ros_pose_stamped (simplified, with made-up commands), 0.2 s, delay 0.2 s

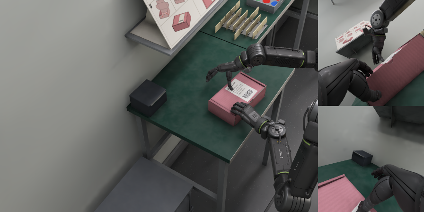R 559 2 884, 8 45 -89, 95 23 20, 81, tips 15 -19 98, 18 89 104, 3 90 105, -11 90 102, -23 87 86. L 416 67 855, 70 -19 -69, -67 14 -73, 45, tips 13 -11 104, 18 -68 105, 4 -69 105, -10 -68 102, -23 -70 92. Base. Camera -74 1103 2234, 43 -49 -76, -80 -60 -8
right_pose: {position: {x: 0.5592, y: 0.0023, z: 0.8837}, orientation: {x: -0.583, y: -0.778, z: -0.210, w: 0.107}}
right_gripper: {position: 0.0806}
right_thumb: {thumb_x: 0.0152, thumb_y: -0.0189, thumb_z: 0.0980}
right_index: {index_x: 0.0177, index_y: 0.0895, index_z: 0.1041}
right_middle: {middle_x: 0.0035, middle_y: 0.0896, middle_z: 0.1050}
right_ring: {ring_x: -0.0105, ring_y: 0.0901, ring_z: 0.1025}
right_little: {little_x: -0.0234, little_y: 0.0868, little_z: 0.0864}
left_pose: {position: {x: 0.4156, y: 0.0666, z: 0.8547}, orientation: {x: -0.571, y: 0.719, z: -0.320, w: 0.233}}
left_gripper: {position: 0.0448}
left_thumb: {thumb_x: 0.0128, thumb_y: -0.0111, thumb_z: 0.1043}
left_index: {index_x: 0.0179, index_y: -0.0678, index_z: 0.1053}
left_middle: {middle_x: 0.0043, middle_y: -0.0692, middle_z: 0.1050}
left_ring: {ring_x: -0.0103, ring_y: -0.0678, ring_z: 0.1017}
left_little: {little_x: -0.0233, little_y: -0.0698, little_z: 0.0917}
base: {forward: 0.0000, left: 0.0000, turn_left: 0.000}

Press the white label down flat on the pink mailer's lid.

right_pose: {position: {x: 0.5672, y: -0.0259, z: 0.8822}, orientation: {x: -0.583, y: -0.777, z: -0.213, w: 0.102}}
right_thumb: {thumb_x: 0.0077, thumb_y: -0.0131, thumb_z: 0.1001}
right_index: {index_x: 0.0177, index_y: 0.0896, index_z: 0.1043}
right_middle: {middle_x: 0.0035, middle_y: 0.0890, middle_z: 0.1049}
right_ring: {ring_x: -0.0105, ring_y: 0.0899, ring_z: 0.1022}
right_little: {little_x: -0.0237, little_y: 0.0877, little_z: 0.0855}
left_pose: {position: {x: 0.4147, y: 0.0660, z: 0.8443}, orientation: {x: -0.575, y: 0.723, z: -0.312, w: 0.223}}
left_gripper: {position: 0.0299}
left_thumb: {thumb_x: 0.0127, thumb_y: -0.0115, thumb_z: 0.1047}
left_index: {index_x: 0.0176, index_y: -0.0660, index_z: 0.1053}
left_middle: {middle_x: 0.0041, middle_y: -0.0423, middle_z: 0.0963}
left_ring: {ring_x: -0.0103, ring_y: -0.0680, ring_z: 0.1017}
left_little: {little_x: -0.0233, little_y: -0.0699, little_z: 0.0917}
base: {forward: 0.0000, left: -0.0002, turn_left: 0.000}
